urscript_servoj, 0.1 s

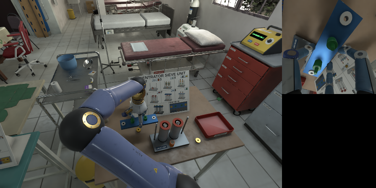R joints 116 -52 99 115 56 68 -41, 460 45 142, 0 0 -100, 100 0 0, 60, tips 0 -48 147, 28 19 145, -28 19 145. Torso joints 581. Base. Camera 21 132 760, 71 -16 -69, -23 -97 0
servoj([2.0210, -0.9008, 1.7280, 2.0092, 0.9816, 1.1866, -0.7135])
rq_move(147)
set_thumb([0.000, -0.048, 0.147])
set_index([0.028, 0.019, 0.145])
set_middle([-0.028, 0.019, 0.145])
set_torso([0.581])
set_base([0.000, 0.000, 0.0000])

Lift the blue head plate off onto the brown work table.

servoj([1.9051, -0.9179, 1.7573, 2.0853, 1.0408, 1.1319, -0.6638])
rq_move(174)
set_thumb([0.000, -0.027, 0.143])
set_index([0.028, 0.007, 0.143])
set_middle([-0.027, 0.006, 0.143])
set_base([0.000, 0.000, 0.0001])
